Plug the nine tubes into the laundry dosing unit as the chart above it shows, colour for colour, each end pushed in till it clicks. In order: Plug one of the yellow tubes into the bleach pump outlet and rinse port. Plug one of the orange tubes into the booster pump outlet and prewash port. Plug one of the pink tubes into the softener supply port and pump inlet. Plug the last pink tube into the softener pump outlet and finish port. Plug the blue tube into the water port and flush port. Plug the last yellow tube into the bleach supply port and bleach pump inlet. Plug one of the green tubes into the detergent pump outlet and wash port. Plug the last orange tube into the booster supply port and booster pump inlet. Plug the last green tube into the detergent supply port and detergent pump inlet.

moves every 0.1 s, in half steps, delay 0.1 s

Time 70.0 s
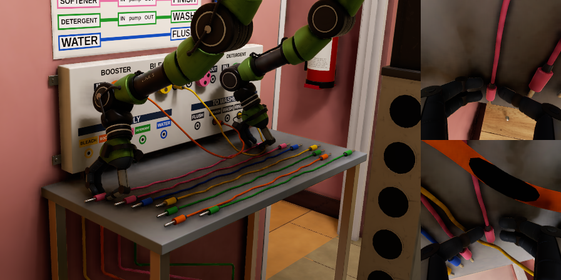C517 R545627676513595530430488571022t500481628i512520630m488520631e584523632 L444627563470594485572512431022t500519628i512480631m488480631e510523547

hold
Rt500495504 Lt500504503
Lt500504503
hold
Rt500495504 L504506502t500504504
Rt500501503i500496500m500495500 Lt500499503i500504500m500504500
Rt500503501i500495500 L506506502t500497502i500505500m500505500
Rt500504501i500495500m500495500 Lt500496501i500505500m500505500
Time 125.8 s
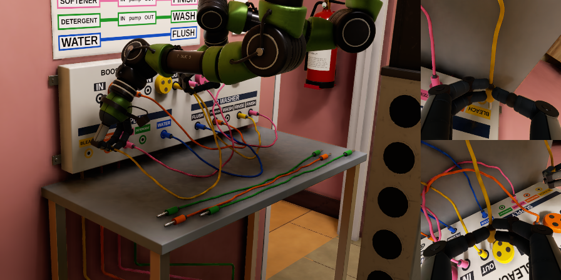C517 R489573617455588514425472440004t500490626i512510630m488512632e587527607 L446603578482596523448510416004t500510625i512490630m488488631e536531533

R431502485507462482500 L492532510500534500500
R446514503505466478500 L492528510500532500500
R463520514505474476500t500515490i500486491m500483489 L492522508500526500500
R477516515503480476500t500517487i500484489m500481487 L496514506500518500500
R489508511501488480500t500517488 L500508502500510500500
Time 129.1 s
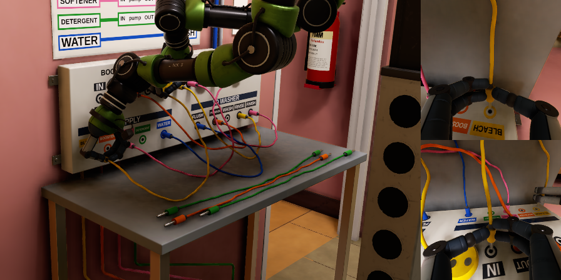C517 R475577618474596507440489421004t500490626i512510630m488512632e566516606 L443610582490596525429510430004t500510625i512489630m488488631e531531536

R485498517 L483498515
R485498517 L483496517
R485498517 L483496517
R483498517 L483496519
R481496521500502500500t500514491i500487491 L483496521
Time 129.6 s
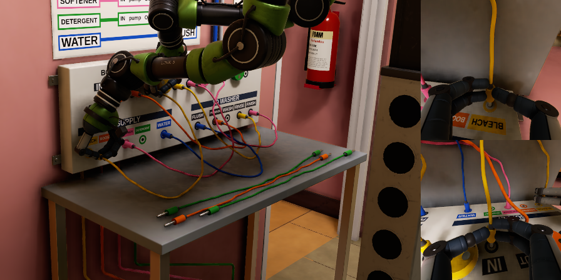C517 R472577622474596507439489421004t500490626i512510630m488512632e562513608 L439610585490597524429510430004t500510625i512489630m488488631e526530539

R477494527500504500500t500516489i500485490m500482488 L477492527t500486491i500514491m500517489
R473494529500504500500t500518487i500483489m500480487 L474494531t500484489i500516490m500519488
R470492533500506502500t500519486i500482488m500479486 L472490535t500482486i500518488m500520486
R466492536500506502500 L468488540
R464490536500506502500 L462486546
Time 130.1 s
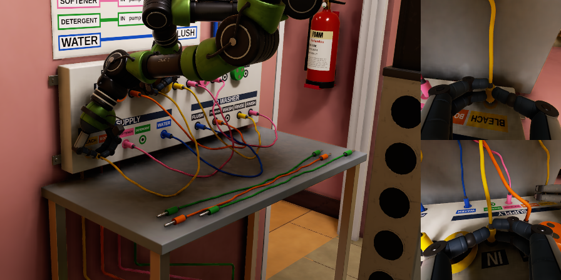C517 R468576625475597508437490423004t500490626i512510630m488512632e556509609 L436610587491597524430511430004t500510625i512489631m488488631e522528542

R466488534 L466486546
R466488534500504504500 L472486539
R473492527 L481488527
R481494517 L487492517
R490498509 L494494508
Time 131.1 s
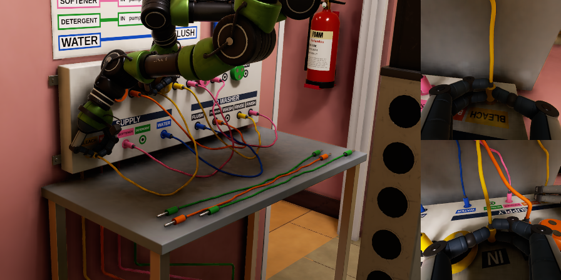C517 R468576625475596508436490424004t500490625i512510630m488512632e557510609 L435610588490596524429511430004t500510625i512489631m488488631e522528542

hold
R496500508500502502500t500516488i500485489m500481487 Lt500483489i500516489m500518488
R498500506500502504500t500507496i500494495m500490493 Lt500493496i500507494m500509493
R498500506500502506500t500495502i500505499m500502497 Lt500505502i500496498m500497498
R498498506500502506500t500490504i500509500m500507499 Lt500510504i500492499m500493499
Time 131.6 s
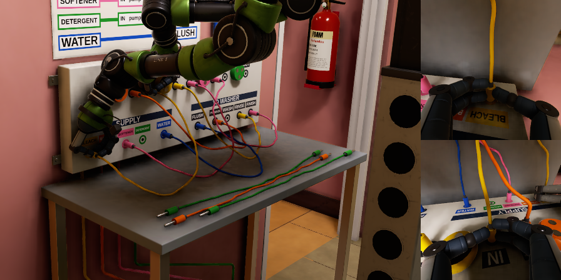C517 R468576625473596508436489424005t500490625i512511630m488513631e558510609 L435610588490596524429511430005t500511625i512489631m488488631e522528542

R500496504500502508500t500488505i500509501m500507500 Lt500511505i500491500m500492500
R504492500500502510500t500490504i500508501 L500496500t500509504m500494501
R510480502499500512500t500490503i500504500m500503500 L504486496t500503501i500497500m500498500
R520468503499502514500t500491503i500501500 L506474492i500499500m500499500
R538456510499506518500 L513464489500496500500
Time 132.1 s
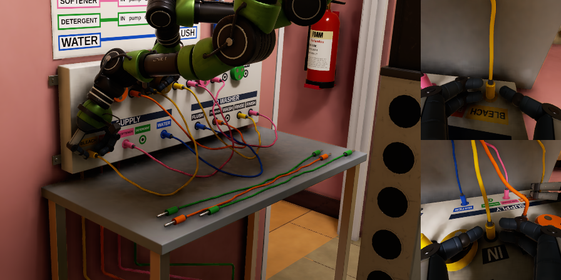C517 R468574625466594509436484425026t500477630i512521630m488520630e563515609 L435608588490596524429511430024t500522630i512480630m488481631e523529541

R557452515499512524500 L517458483500492500500
R583458524499520526500t500502499 L527460473500484500500
R602464533497528526500t500505498 L536464466500476502500
R616472538495534524500 L546472458500468502500
R622476540495536522500 L552478457500464502500
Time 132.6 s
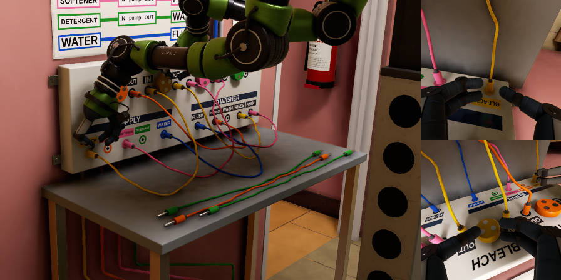C517 R486565631451586514429470437026t500478630i512520630m488520630e586527611 L441600582486596523440510421024t500521630i512480630m488480631e531531536

R626484538495536520500 L554484457500462502500
R628492534493536518500 L554486457500460502500
R629502526493536516500 L554488457500460502500
R629508522493536514500 L556492457500460500500
R627516520494534510500 L556498457500460500500
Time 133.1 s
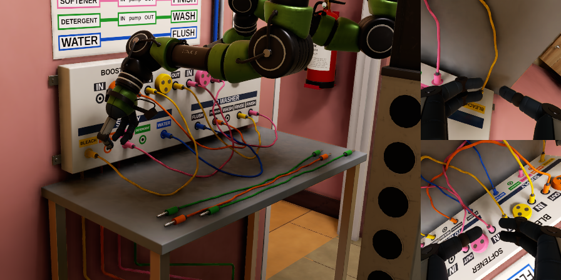C517 R514563638445579525419456460025t500478629i512520630m488520630e615532610 L453597572478596518467510406024t500521630i512480630m488480631e541532530

R625522522492534506500 L558504459500460502500
R619534526492536500500 L558508459500460502500
R615546530492536496500 L558512461500460502500
R609558531494536492500 L558514461500460500500
R606564533493536490500 L558512461500460502500
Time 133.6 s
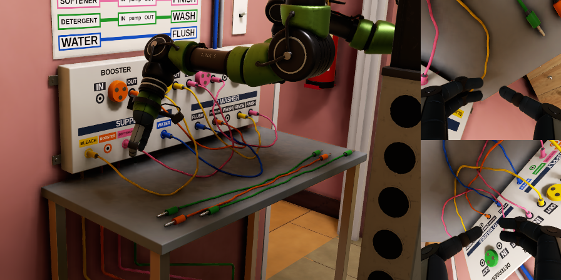C517 R541572645452581534412454486025t500478629i512520630m488520630e636530606 L465599562472596510497510401024t500521630i512480630m488480631e550532524

R604566533493538486500 L558512461500460502500
R604564533493538484500 L558512461500460502500
R601566531493536484500 L554514463500460500500
R593568531495536486500 L552520467500460500500
R581572528493536486500 L543528472500460500500
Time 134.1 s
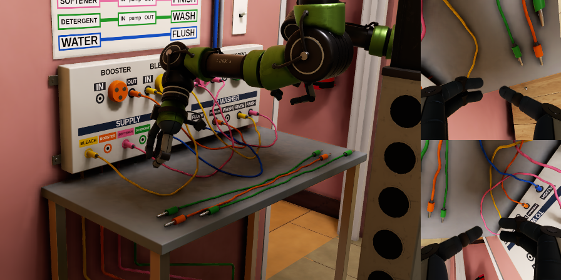C517 R564587653473587540408464515025t500478629i512520630m488520630e643528600 L478602554469595501528510405024t500521630i512480630m488480631e556531518

R569574523491538484500 L535534478500460502500
R559576521491538486500 L527538481500460502500
R553576519491538488500 L525542483500460502500
R549578516493536490500 L521544485502460502500
R547576516493536490500 L521544487502460502500
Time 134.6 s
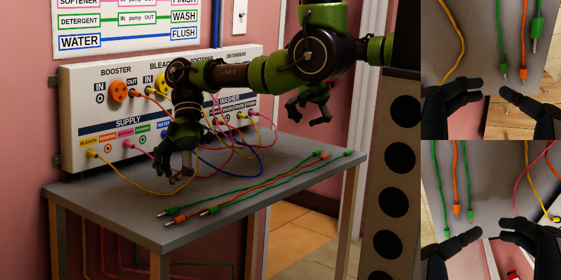C517 R579605658494592539413476543025t500478629i512520630m488520630e637529598 L484611549469595491557511418024t500521630i512480630m488480631e557531518

R543572514493534490500 L519540487502462500500
R539562514493530490500 L519534489500468500500
R529546511493522490500 L514526491500476500500
R518530507493514490500 L510516495500484500500
R510514502 L504508496
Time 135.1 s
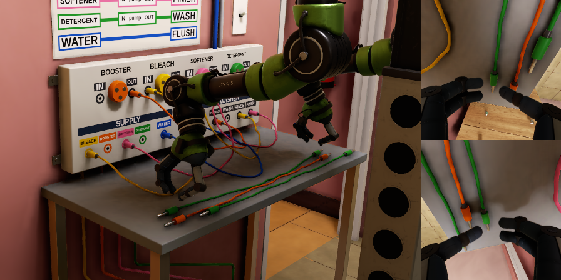C517 R587618661509594533423486562025t500478629i512520630m488520630e629531601 L488618547471594484574512434024t500521630i512480630m488480631e555531520

R504504500496502496500
hold
hold
hold
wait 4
R498506500500496500500 L500506498
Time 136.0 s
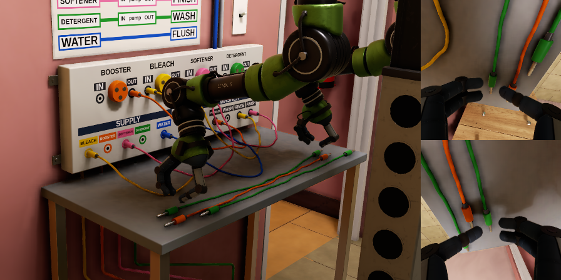C517 R587618661511594532423488563025t500478629i512520630m488520630e627531602 L488619547471595484575512434024t500521630i512480630m488480631e555531520

R496514500500492502500 L498514498500500502500
R492526500500488502500 L496524500
R492532500500488502500 L496530502502500502500
R494534500 L498532500
R498530500 L500530498
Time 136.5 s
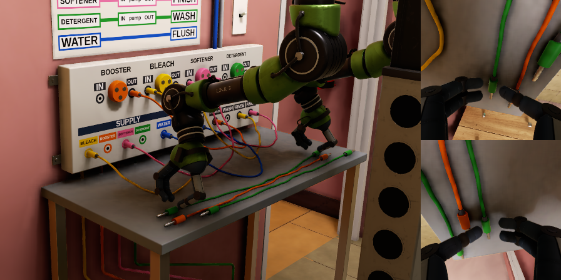C517 R585624661508594532419488557025t500478629i512520630m488520630e626531603 L487624547471594485575513434024t500521630i512480630m488480631e553531521

R500522500 L502522498
R500514500 L502514500
R500510498 L502510500
Rt500503501i500496500m500496500 Lt500497501i500504500m500504500
Rt500503502i500495500m500495500 Lt500497501i500505500m500505500
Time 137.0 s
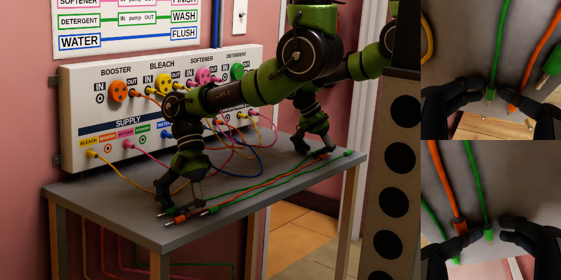C517 R585626661508594532419488557021t500482628i512520630m488520630e624531605 L487627546471594484575512435021t500519628i512481630m488481631e552531522

Rt500502502 Lt500497502m500505500
Rt500502502i500495500m500495500 Lt500497502i500504501m500505500
Rt500503502i500495500m500495500 Lt500497502i500504501m500505500
Rm500495500 Lt500497502i500504501m500505500
Rt500497501i500496501m500501500 Lt500503502i500504501m500500499
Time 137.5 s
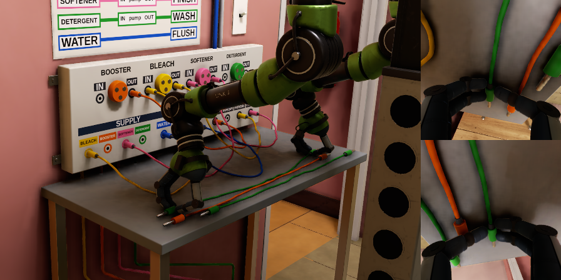C517 R585627661508595532419488557008t500488629i512513630m488514631e624532605 L487627547471594485575513435008t500513628i512487630m488487631e552531522

Rt500503499i500498499m500496498 Lt500503501i500504500m500500499
Rt500512492i500491495m500489494 Lt500492496i500506497m500508496
Rt500520485i500485491m500482490 Lt500483489i500511493m500515492
Rt500521483i500483490m500480488 L502504498t500478482i500516489m500520487
R502496496t500519485 L502496500t500480484
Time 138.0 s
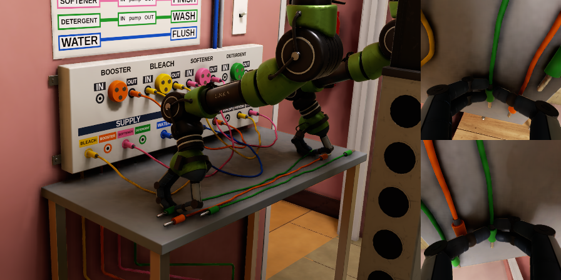C517 R585627661508594532419487557004t500491625i512512629m488513631e624532604 L487627547471594485575513435004t500509625i512489629m488487631e552532522

R502488496m500480487 L504486500t500482486i500517490m500520487
R498472496502498500500 L506468506500502500500t500482487
R494456496t500515489i500484491m500482489 L507452510500504500500t500485490i500515492m500518489
R490442498502492502500t500512492i500487493m500485491 L511440523504510500500t500488492i500512493m500515491
R486436501500486502500 L512434533506518500500t500488493i500512493
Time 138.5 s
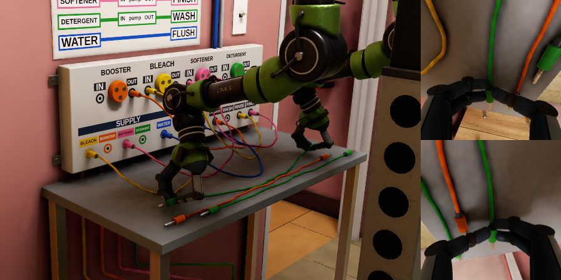C517 R584620661507594533418487555004t500491625i512512630m488513631e627531602 L488620549470594486573513433004t500509625i512488630m488487631e554531520

R478436507500476502500 L514432547510528500500
R471438513502468500500 L515434557512534501500
R467440516502464500500 L515436565514538501500t500486491i500514492m500517490
R467440518500462500500 L517438567514540501500
R465442518500462500500 L517440567514542501500t500487492i500512493m500515491
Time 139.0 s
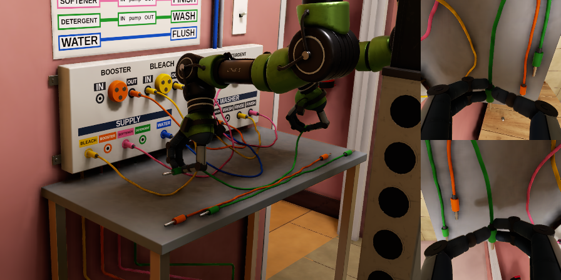C517 R577606663498594534407486534004t500491625i512512630m488513631e630531601 L491605562468595503553520418004t500509626i512489630m488487631e557530514

R463448520500462498500 L519444569514542501500
R457458520500462498500 L521450571514542499500
R449470521500460498500 L524456573516542499500
R441484521500460498500 L526460577516540501500
R437494523500460498500 L528462579516540501500
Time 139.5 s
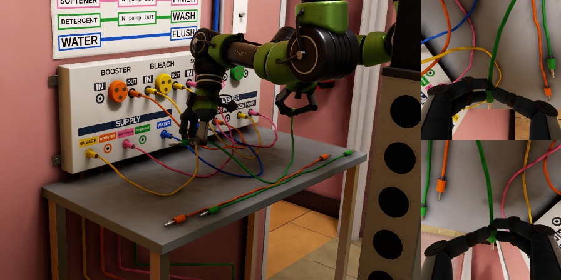C517 R566597668489594531401487504004t500491625i512512630m488513631e626531605 L496593579472593523524530408004t500509626i512489630m488487631e555530512

R435500521498462498500 L528464579514540501500
R433502521498462498500 L528466579514542499500
R433502521498462498500 L528466579514542499500
R433502523498462498500 L528466579516542501500
R433502521498460498500 L528464579516540501500
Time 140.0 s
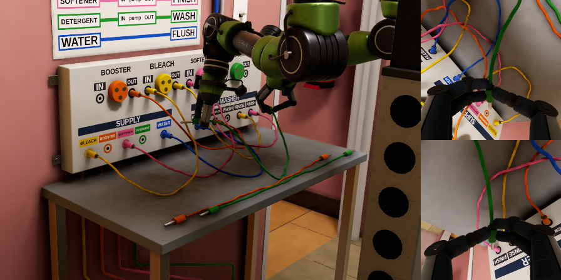C517 R551598673483595525404489475004t500491625i512512630m488513631e617532611 L502586598483590540494540408004t500509626i512489630m488487631e551531515

R435504521500460500500 L528464579516540501500
R441508519500460500500 L530464580514540499500
R449512517500462500500 L528464581516542499500
R463520516498462500500 L528466579514542499500
R473526515500462500500 L528466579516542501500
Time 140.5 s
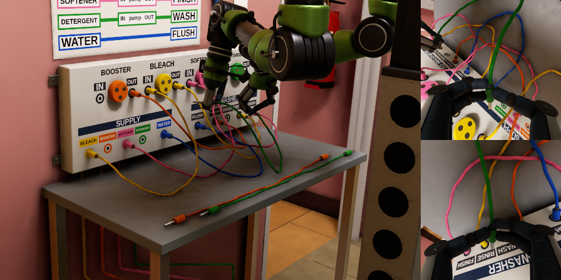C517 R537601678477596518416490447004t500491625i512512630m488513631e609531615 L509578617498584554467550420004t500509626i512489630m488487631e547532522

R483532513500462500500t500513492i500486492m500484491 L528466579516540501500
R487534511500462500500 L528466579516540501500
R492532510500464500500i500487492m500485491 L526466573514538501500
R492528508500468500500 L523470563512532501500
R494520506500476500500 L518478547508524500500
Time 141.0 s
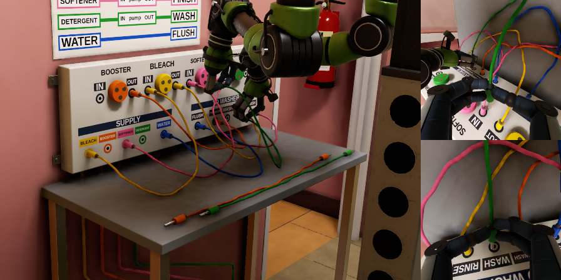C517 R534608680473596510435490425004t500491626i512512630m488513631e608531616 L515570635515578560445557439004t500509626i512489630m488487631e543532531

R496512504500486500500 L512486531506516500500
R500506500500492500500 L505492514
hold
hold
hold
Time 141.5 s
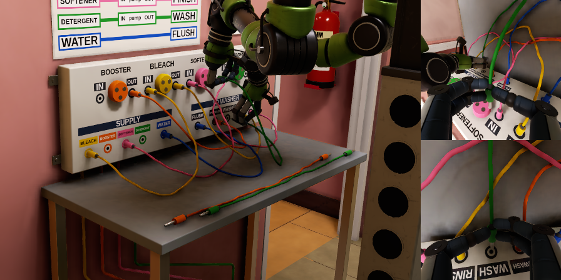C517 R534610681473596508440490421004t500491626i512512630m488513631e608531617 L516569639519577561440559445004t500509626i512489630m488487631e542532534

hold
R500498500498502500500
R500498502498502498500
R498498504496502496500
R496498506496500496500
R492498510496500496500
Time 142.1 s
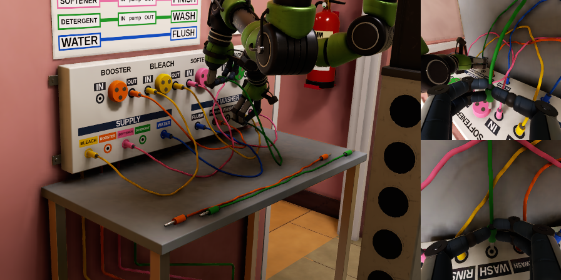C517 R533610682474596507439489421004t500491626i512512630m488513631e606531618 L516569639519577561441559445004t500509626i512489630m488487631e542532534

R487498511
R483498513
R481498515
R481498517
R481498515
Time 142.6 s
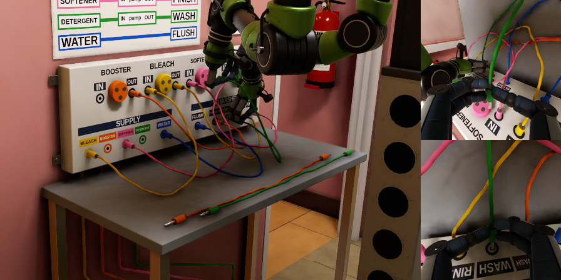C517 R530610685476597505439489421004t500491626i512512630m488513631e601530621 L516569639519577561441559445004t500509626i512489630m488487631e542532534

R479496515
R475494519t500514491i500486492m500484490
R473494521t500516489i500484490m500482489
R469490522t500518487i500483489m500481488 L500500500
R463488526t500519486i500482488m500480487
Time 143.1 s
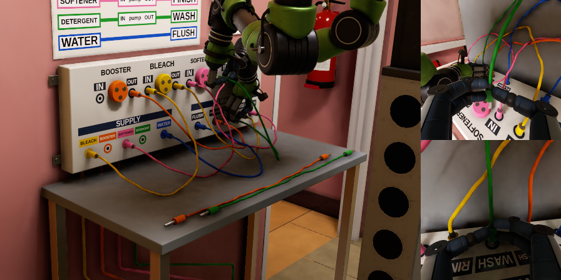C517 R527610688476597505439489422004t500491626i512512631m488513631e596528625 L517568639519577561440559445004t500509626i512489630m488487631e542532534

R461488526
R463488522
R463486522
R471488519
R481492511
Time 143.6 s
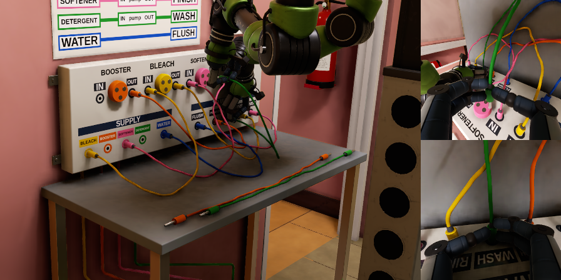C517 R525610689477597505439489422004t500491626i512512631m488513631e594527627 L517568638519577561440559445004t500509626i512489630m488487631e542532534

R490494505
R498496500
R498496500
hold
hold
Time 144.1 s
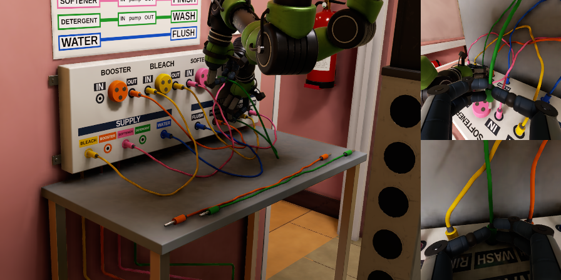C517 R525610689476597505439489421004t500491626i512512631m488513631e596528625 L516569639519577561441559445004t500509626i512489630m488487631e542532534

hold
Rt500517488i500484489m500482488
R496498500t500507496i500493494m500491494
Rt500494502i500503498m500501498
Rt500489504i500507500m500506500
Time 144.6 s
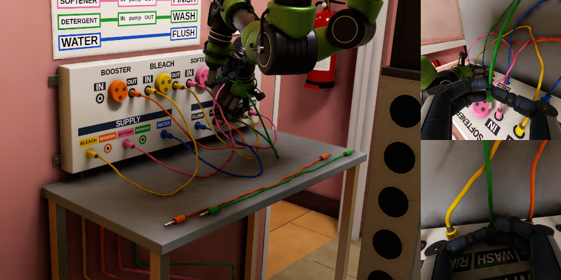C517 R525610689476597505439489422005t500491626i512512631m488513631e596528625 L516569639519577561441559445004t500509626i512489630m488487631e542532534

Rt500487504i500508500m500507500
Rt500491503
Rt500497501i500502500m500502500
Rt500501500
Rm500499500
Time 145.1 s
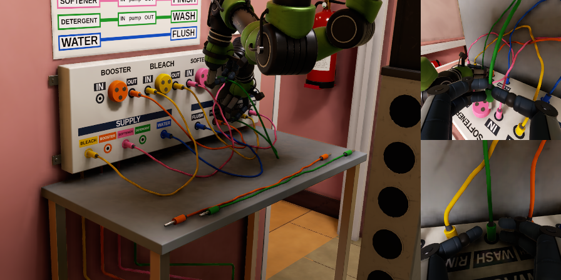C517 R525610689476597505439489421024t500479630i512520630m488520631e596528625 L516569639519577561441559445004t500509626i512489630m488487631e542532534

hold
R502496498
R502494498
R504486498t500499500i500501500m500501500
R508474496
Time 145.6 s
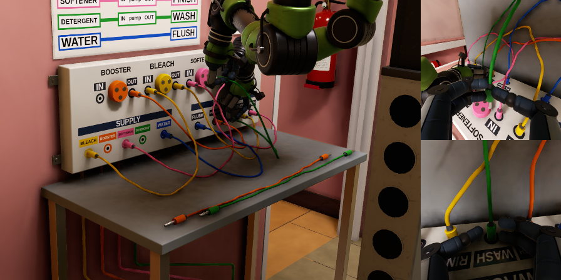C517 R525609689476597505439489421022t500480630i512519630m488519631e596528625 L516569639519577561441559445004t500509626i512489630m488487631e542532534

R517462489500506500500
R527454481500512500500
R540458468502522500500
R550464456502530500500
R559474447502538500500
